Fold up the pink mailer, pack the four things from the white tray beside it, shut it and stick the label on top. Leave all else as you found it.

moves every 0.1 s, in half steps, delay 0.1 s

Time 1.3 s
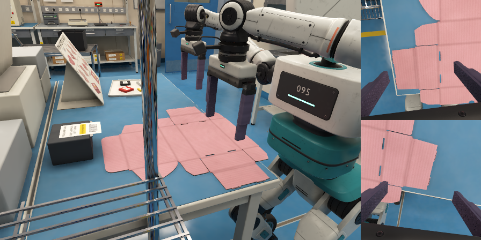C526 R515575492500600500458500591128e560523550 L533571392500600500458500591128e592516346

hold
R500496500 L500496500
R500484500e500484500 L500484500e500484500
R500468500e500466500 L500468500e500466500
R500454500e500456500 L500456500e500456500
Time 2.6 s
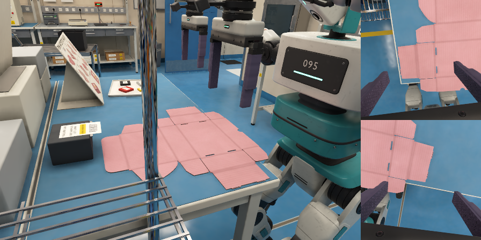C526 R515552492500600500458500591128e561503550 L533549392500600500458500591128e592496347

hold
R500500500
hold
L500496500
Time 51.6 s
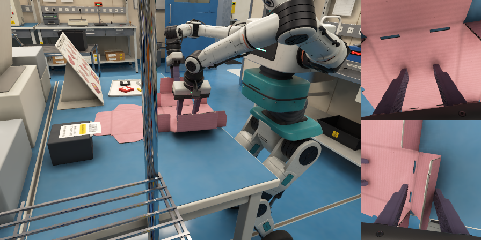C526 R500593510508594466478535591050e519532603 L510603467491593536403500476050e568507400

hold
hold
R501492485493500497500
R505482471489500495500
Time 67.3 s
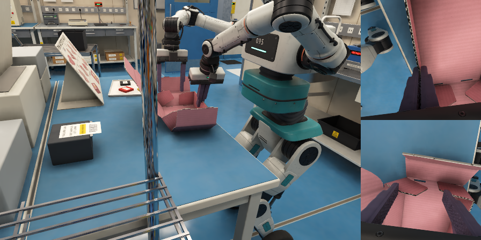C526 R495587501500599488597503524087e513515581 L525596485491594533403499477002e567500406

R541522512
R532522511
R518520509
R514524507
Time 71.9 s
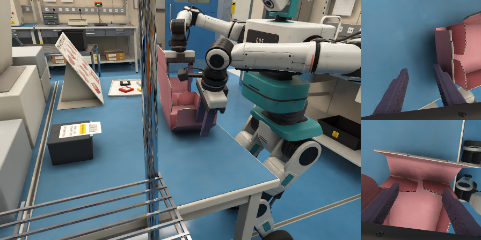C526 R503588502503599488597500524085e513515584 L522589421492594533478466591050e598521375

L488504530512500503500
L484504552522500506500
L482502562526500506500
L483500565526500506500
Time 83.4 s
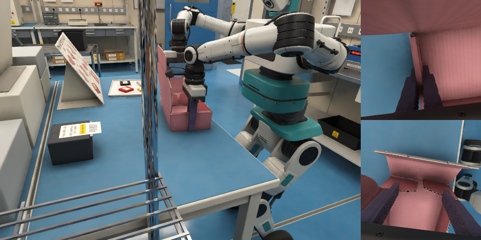C526 R503588502503599488597500524085e513515584 L515603446498600499478500597009e567513397

hold
hold
hold
hold
L499496502497498496500
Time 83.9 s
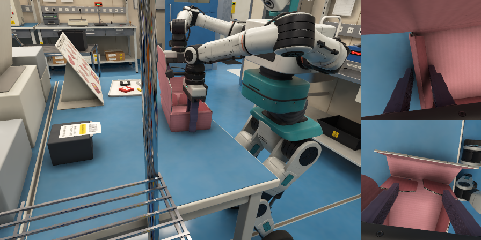C526 R503588502503599488597500524085e513515584 L515603446498600499478500597031e567513397

L500488504494498495500
L500488504494498495500
hold
hold
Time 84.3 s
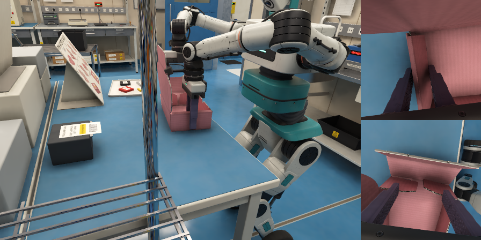C526 R503588502503599488597500524085e513515584 L515601447501600496476504597031e566512399

hold
L498502499500500500476
hold
hold
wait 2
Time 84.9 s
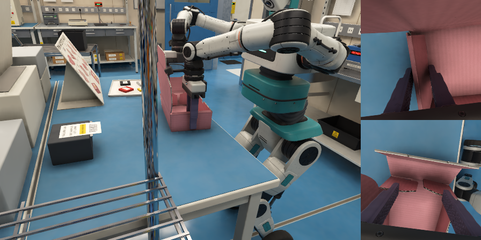C526 R503588502503599488597500524085e513515584 L515601447501600496476504597027e566512399

hold
L496506503
hold
L496504503496500498497
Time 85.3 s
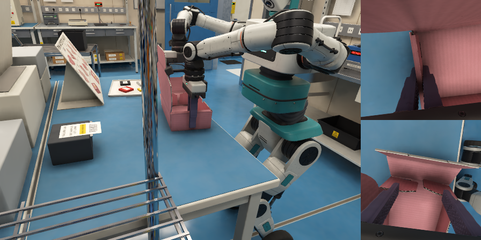C526 R503588502503599488597500524085e513515584 L516601446501600497477503597009e567512398

hold
hold
hold
hold
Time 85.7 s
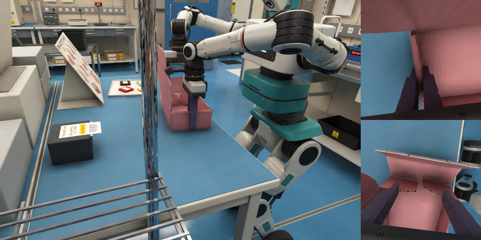C526 R503588502503599488597500524085e513515584 L515601446501600497477503597008e567512398

hold
L496516503498498499500
L496528503500498500500
L496534503500498500500
L496544503500498500500
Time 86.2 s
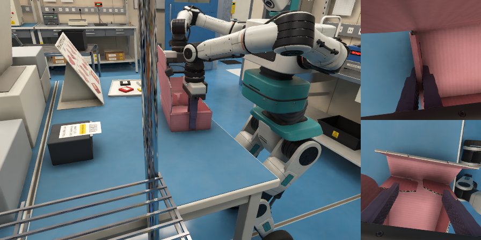C526 R503588502503599488597500524085e513515584 L515602446500600499477501597008e567513397

L496548503
L496550503501498498500
L498548504
hold
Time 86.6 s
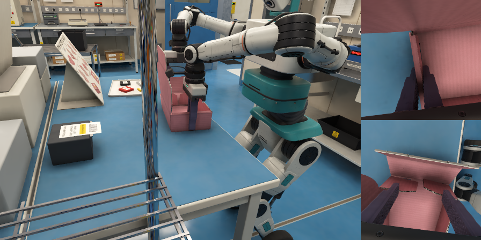C526 R503588502503599488597500524085e513515584 L515603446499600499477500597009e567514397

hold
hold
L500520504501498498521
L500502504
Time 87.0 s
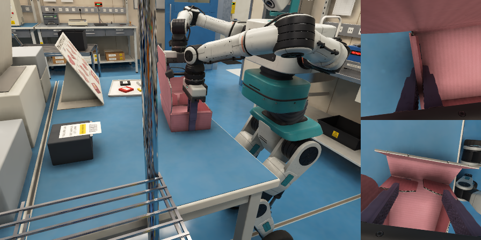C526 R503588502503599488597500524085e513515584 L515603446499600499477500597009e567514397

L500498504
hold
hold
L498502499501500498500
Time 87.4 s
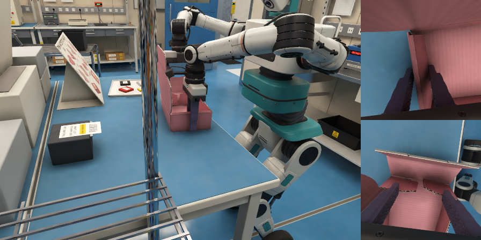C526 R503588502503599488597500524085e513515584 L515603447499600500477500597030e567514397

hold
hold
L498502499500500500540
L498502499500500500540
L497502501500500500540
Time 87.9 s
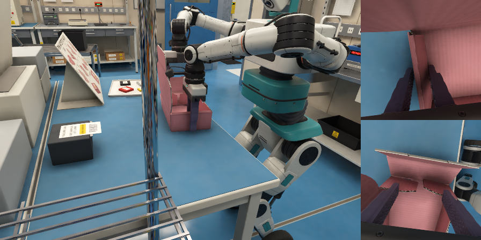C526 R503588502503599488597500524085e513515584 L515603447499600500477500597030e567514397

L497502501501500498540
L497502501501500498520
hold
hold
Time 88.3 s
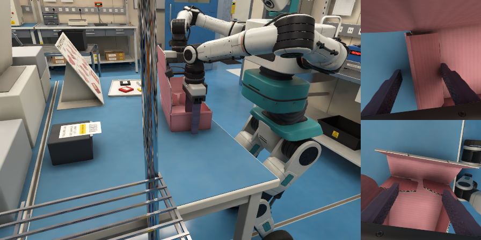C526 R503588502503599488597500524085e513515584 L515603447500600500477500597076e567514397

hold
L498502490500504500500
L500500476500512500500
L499490473492530507500
L493478481482558525500e525468490
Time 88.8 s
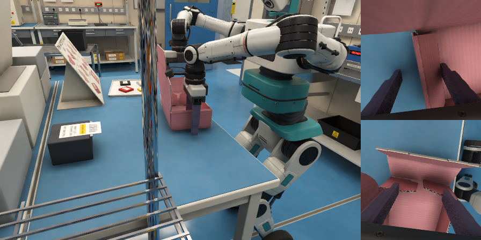C526 R503588502503599488597500524085e513515584 L516602444499600500484500599076e569514395

L489466495470578535500
L489458508460582539500
L485460517452582537500
L482466520446580530500
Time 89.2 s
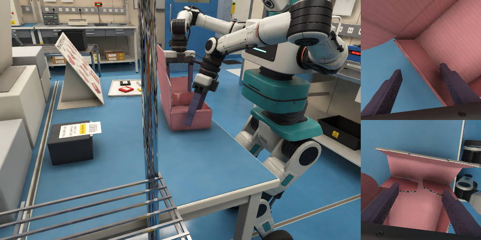C526 R503588502502599488597501524085e513515584 L514594444467593484537528589076e573506395

L483476518448576517500e485462542
L485490513451570501500e487468538
L488502501464550492500
L495508491483522494500
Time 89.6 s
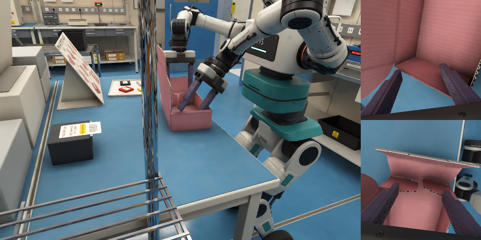C526 R503588502503599488597501524085e513515584 L511590448447581476571558540076e571498403

L499514484
L499524484
L497530488
L499532488
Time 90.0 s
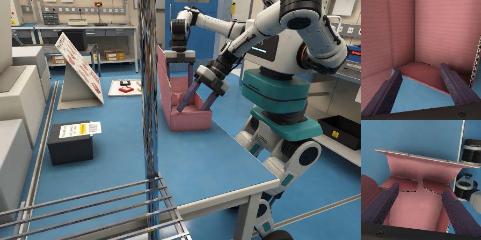C526 R503588502503599487597501524085e513515584 L511592448446581477573559534076e570498403

L501532489
L501534489
L501534489
hold
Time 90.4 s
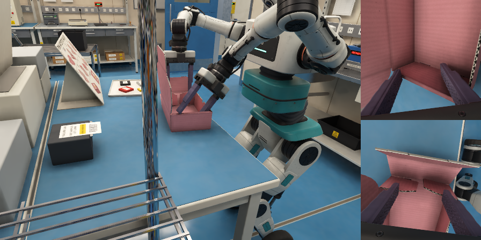C526 R503588502503599487597501524085e513515584 L511593448443578476571562533077e569500404

hold
R507492514504486502465 L500504496
R510448520500472504500 L498482499505494489500
R509420522492458512500 L502480501518478495500
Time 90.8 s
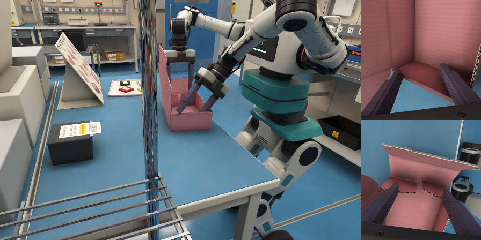C526 R504586504504599488595500531086e514515585 L510592447445580475572561533076e569499404

R515428529490446513500 L508490497530462501500
R506448534490442513500 L508504493533454500500
R497464539490442511500e524504553 L507510490533452496500
R488478545490440511500e525512554 L509514491531454490500
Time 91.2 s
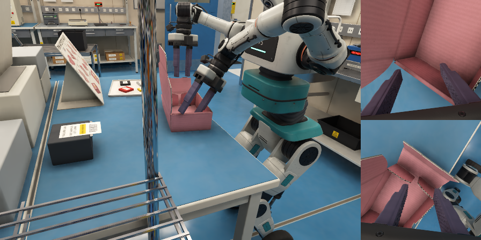C526 R506571510500598481575513565050e519513595 L512590446452585478559550564076e572500400

R480490548490440511500 L511518492530454488500
R474500550490442511500 L508518493526454486500
R471502553490442511500 L506516496524454482500
R471506553490440511500 L507514499522454482500e490512502
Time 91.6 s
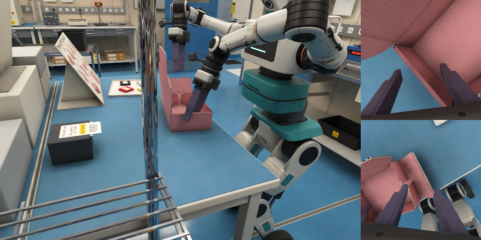C526 R501569521502596473537524590050e524518607 L513594445468593483534528590076e572504396

R473514549490440511500 L505512503522452482500e489510506
R475536539490442511500 L505512504520452481500
R480562524490446511500 L505512504520454481500
R492586498494462508500 L503512504520454481500
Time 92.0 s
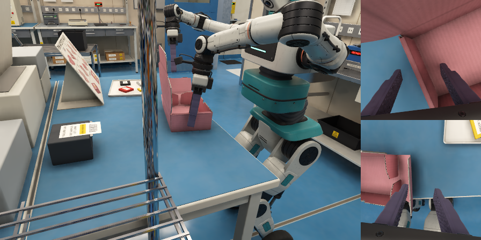C526 R495575531507594467493533594050e529524615 L515596445488599490502510599076e570507397

R502592477497480505500 L502510505519456483500
R504560478498492504500 L503506504512472488500
R502520492499498502500
hold
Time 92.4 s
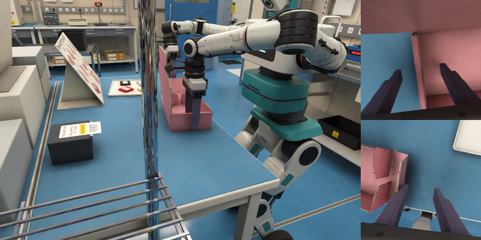C526 R495590528509594466478535591050e528530615 L515598446500600500476500597076e569512396

hold
hold
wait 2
L502500501
hold
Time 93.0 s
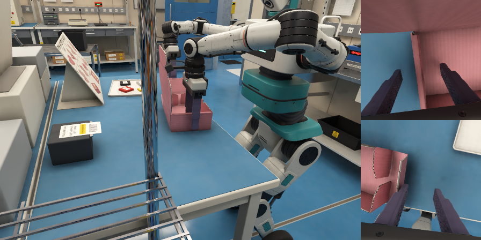C526 R495590528509594466478535591050e529530615 L515598446500600500477500597076e569512396

hold
hold
L498500499500500500460
L500500500500500500460
L500500500500500500460
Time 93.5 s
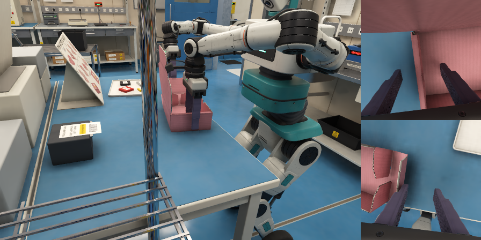C526 R495590528509594466478535591050e529530615 L515598446500600500477500597076e569512396

hold
L500500500500500500460
L500500500500500500460
L500500500500500500472
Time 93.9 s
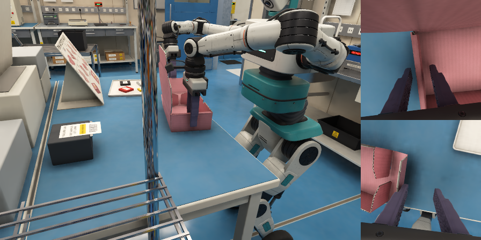C526 R495590528509594466478535591050e529530615 L515597446500600500477500597036e569512396

hold
hold
hold
R497502488496498500500e497496496 L500500500500498500500
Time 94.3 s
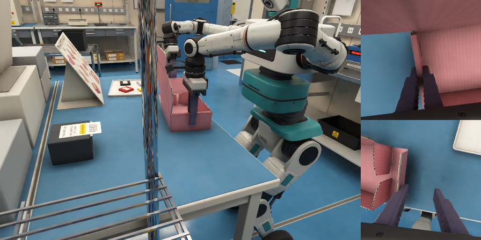C526 R495590528509594466478535591050e529530615 L515597446500600500477500597009e569512396

R488506468486494496500e490500489 L500500500500494500497
R486506454480492495500 L500502500500492500500
R491504449478492494500 L500504500500492500500
R501500447477494493500 L500508500
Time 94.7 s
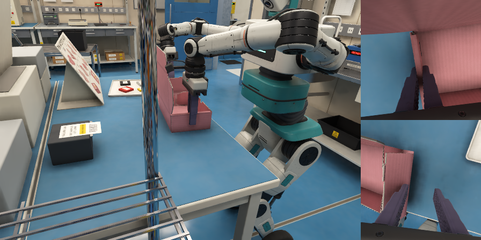C526 R493590521513589457475545586050e527531613 L515597446500600500473500596009e569512396

R509502447473498492500 L500512500
R515500445475500493500 L500514500
R515494445483502494500
R517490446496500498500
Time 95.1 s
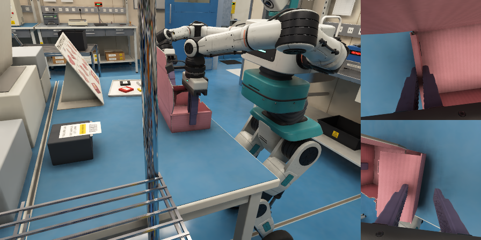C526 R495590509518579441476561575050e525535611 L516597446500600500471500596009e569512396

R515492450510500502500
R513496453520500505500e466468446
R512502461531500510500e463458434
R509508471542500513500e460452415
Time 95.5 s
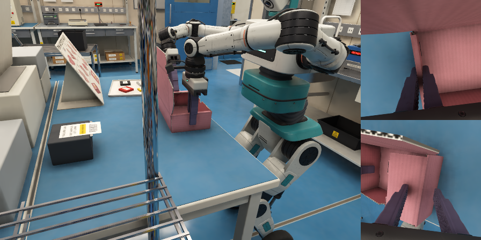C526 R499588498516585449475553581050e519532603 L516597446500600500471500596009e569512396

R506514483552500516500
R499520493556500517500
R496526498550500517500
R497528501536500513500
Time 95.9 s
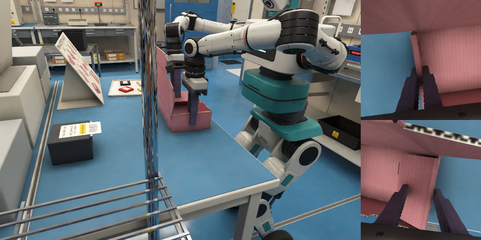C526 R500591495505599485471516594050e511521582 L516597446500600500471500596009e569512396

R499532502521500508500
R497534505512500503500
R496534509
R495532511504500502500
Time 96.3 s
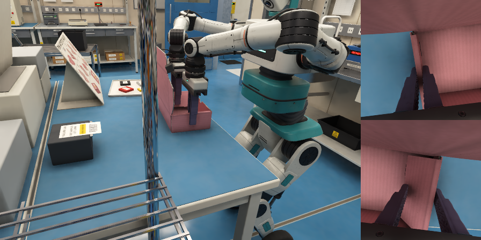C526 R500598496500600500471500596050e509520570 L516597446500600500471500596009e569512396

R493528514504500502500
R493520514506500501500
R495512515
R497506512
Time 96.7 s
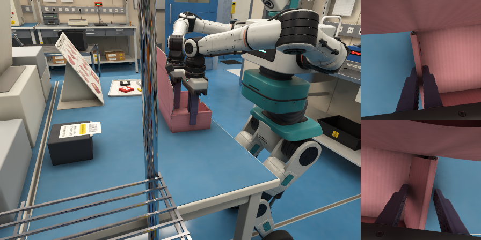C526 R499603499499600503471497596050e509522570 L516597446500600500471500596009e569512396

hold
hold
R498502499500500500500 L500514500500498500500
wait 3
R499500502500500500524
hold
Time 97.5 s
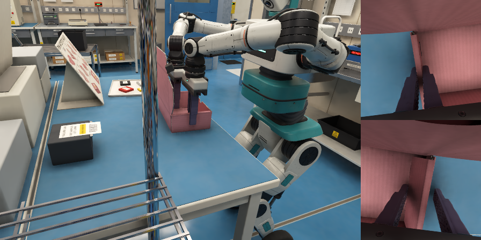C526 R498603499499600503471497596050e509522571 L515597446500600500471500596009e569512396

hold
hold
R498502499
hold
